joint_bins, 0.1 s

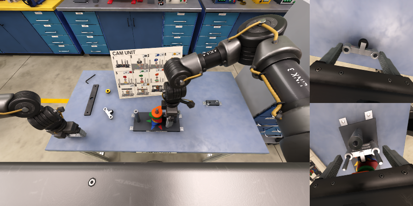R joints 93 8 -114 113 -67 -6 103, 413 -74 953, 0 0 -100, -100 1 0, 106. L joints 84 70 -122 122 -58 -21 -42, 325 436 886, 0 0 -100, 3 -100 0, 93. Torso joints 841. Base. Head 0 57. Camera 121 1 1524, 54 0 -84, 0 -100 0

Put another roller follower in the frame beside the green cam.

132 136 127 130 129 131 110 246 148 119 115 139 123 133 160 188 126 128 128 128 128 128
